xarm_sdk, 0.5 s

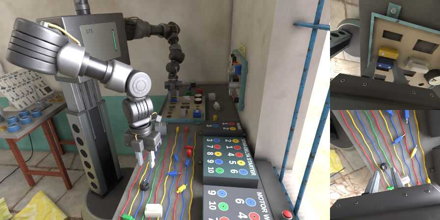R 519 -281 106, 0 0 -100, 99 14 0, 32. L 274 392 38, 7 -19 -98, 94 34 0, 41. Base. Camera 872 -696 555, -48 77 -43, 87 49 -8
right.set_servo_cartesian([519.5, -280.7, 105.7, -180.0, 0.1, 98.2])
right.set_gripper_position(249)
left.set_servo_cartesian([273.9, 392.0, 38.0, -180.0, 11.9, 109.9])
left.set_gripper_position(314)
base.move(0.0, 0.0, 0.0)

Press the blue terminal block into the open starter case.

right.set_servo_cartesian([519.3, -281.6, 104.6, -180.0, 0.1, 98.2])
left.set_servo_cartesian([274.1, 392.2, 39.3, -179.9, 11.9, 109.9])
left.set_gripper_position(430)
base.move(0.1, 0.0, 0.0)
